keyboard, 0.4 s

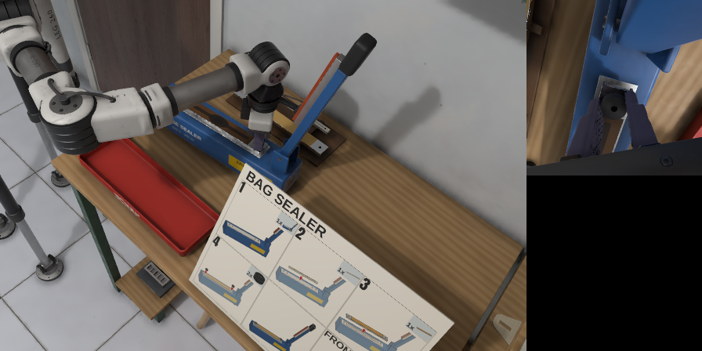R 66 812 692, 1 100 0, -11 0 -99, 24. Base. Camera 1725, 7 81 59, 100 -9 0

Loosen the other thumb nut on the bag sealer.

> q13 z10
